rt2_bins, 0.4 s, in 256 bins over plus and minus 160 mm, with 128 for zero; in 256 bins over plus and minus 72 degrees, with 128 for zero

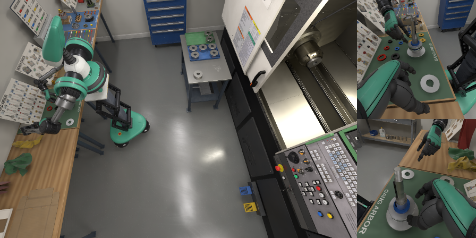R 435 -22 106, -50 6 -86, 12 99 0, 29, tips 15 16 124, 15 77 125, 6 44 74, -10 41 65, -21 39 58. L 404 241 113, -49 -10 -87, -22 98 1, 57, tips 15 2 125, 15 -96 126, 6 -44 74, -10 -41 66, -22 -39 60. Base. Camera -684 943 1361, -4 -43 -90, -99 13 -2

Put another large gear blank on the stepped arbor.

0 146 74 147 127 128 117 179 128 128 128 128 128 128 128 128 128 128 128 129 128 128 129 99 100 94 128 128 111 104 128 128 128 128 128 128 128 128 128 128 128 128 128 128 128 128 128 128
